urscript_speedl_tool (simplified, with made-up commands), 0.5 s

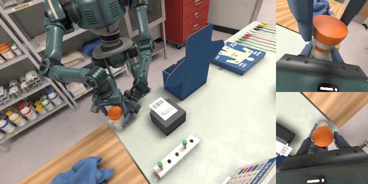R -209 503 401, 1 100 0, -100 1 1, 77. L -212 577 400, -59 41 -69, -76 0 65, 57. Base. Camera 1414, -14 70 70, 98 20 0

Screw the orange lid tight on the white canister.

right: speedl(in_tool([0.001, 0.001, 0.001, 0.00, 0.00, -1.98]), a=5)
right: rq_move(77)
left: speedl(in_tool([0.000, 0.000, 0.000, 0.00, 0.00, 0.00]), a=5)
left: rq_move(142)
set_base([0.000, 0.000, 0.000])
